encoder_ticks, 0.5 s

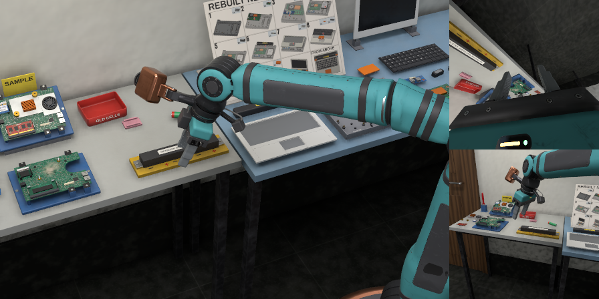R joints -9 -8 106 11 63 -30, 635 128 187, 29 21 -93, -58 81 1, 56. Camera -94 1209 1351, 37 -65 -66, -85 -52 4
1946,1960,3258,2170,2762,1708,56

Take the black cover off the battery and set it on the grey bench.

2120,2035,3230,2358,2758,1297,56
